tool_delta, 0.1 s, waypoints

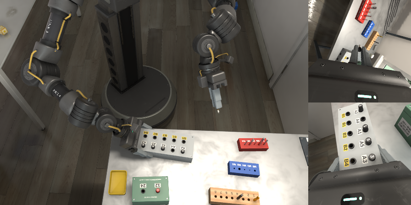R -11 876 398, 75 65 -12, -16 0 -99, 90. L 218 722 476, 26 77 -58, 24 -63 -74, 11. Camera 898, 0 83 56, 100 0 0

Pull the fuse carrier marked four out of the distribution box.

R500499501499500498490 L495490514490505535489
